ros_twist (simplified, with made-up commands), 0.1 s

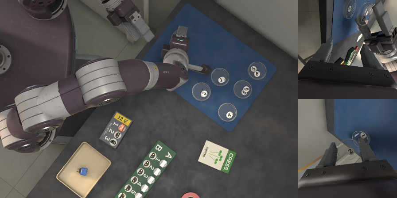R 463 113 68, 12 66 -75, -8 -74 -66, 58. L 346 114 82, 62 -58 -53, 48 -26 84, 74. Base. Camera 387 -253 1326, -1 14 -99, 100 6 0

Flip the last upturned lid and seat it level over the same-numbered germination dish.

right_twist: {linear: {x: 0.000, y: 0.000, z: 0.000}, angular: {x: -0.24, y: -1.36, z: 1.54}}
right_gripper: {position: 0.055}
left_twist: {linear: {x: -0.004, y: 0.001, z: 0.002}, angular: {x: 0.00, y: 0.00, z: 0.00}}
left_gripper: {position: 0.074}
cmd_vel: {linear: {x: 0.000, y: 0.000}, angular: {z: 0.00}}
